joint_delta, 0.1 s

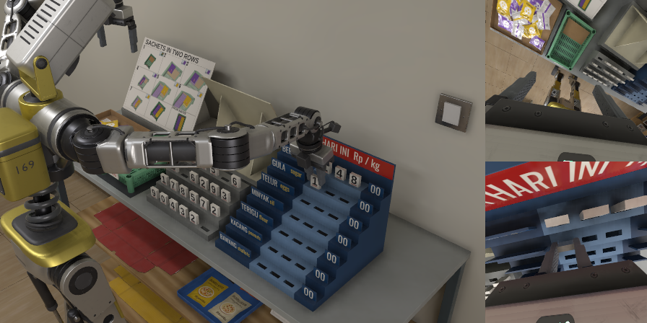R joints 98 56 -110 66 97 -65 8, 570 -436 202, 26 0 -97, 1 -100 0, 29. L joints 133 45 -101 93 -59 108 -112, 403 220 469, 0 0 -100, 30 -95 0, 110. Torso joints 477. Base. Camera -445 -1208 1043, 59 61 -53, 71 -70 -2

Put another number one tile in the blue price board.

R493498501498499507500490
